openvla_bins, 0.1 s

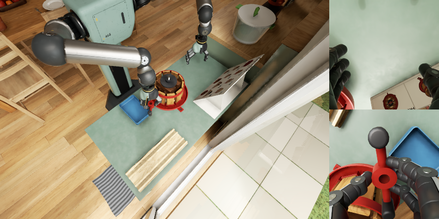R -77 -32 834, -1 46 89, -100 -5 2, 32, tips 0 -25 144, 23 11 147, 0 25 147, -23 13 146. L 222 -350 1054, -2 45 89, 100 -6 5, 108, tips 0 64 145, 23 -62 146, 0 -62 147, -23 -62 147. Base. Camera 912, 2 -45 -89

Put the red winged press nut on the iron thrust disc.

132 108 124 129 117 108 35 128 128 128 128 128 128 128 128 128 128 128 128 128 128 128 128 128 128 218 128 128 128 128 128 128 128 128 128 128 128 128 128 128 128
